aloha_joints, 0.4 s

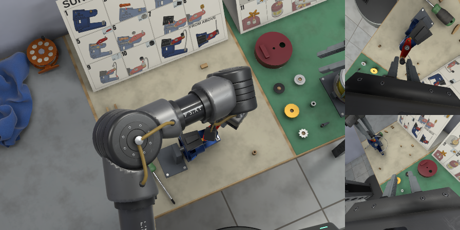R joints 125 71 -124 112 -42 30 -106, 504 -329 213, 24 67 -71, 94 -34 -1, 30. L joints 116 -7 -107 91 -69 26 132, 473 -43 171, 0 0 -100, 83 55 0, 21. Torso joints 672. Base. Camera 152 192 1372, 29 -10 -95, -36 -93 -1
[2.027, -0.118, -1.873, 1.584, -1.204, 0.453, 2.303, 0.19, 2.180, 1.232, -2.156, 1.946, -0.736, 0.520, -1.849, 0.27, 0.672, 0.000, 0.000, 0.000]

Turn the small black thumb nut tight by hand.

[2.029, -0.119, -1.873, 1.579, -1.206, 0.456, 2.298, 0.08, 2.180, 1.231, -2.156, 1.946, -0.736, 0.519, -1.848, 0.27, 0.672, 0.000, 0.000, 0.000]
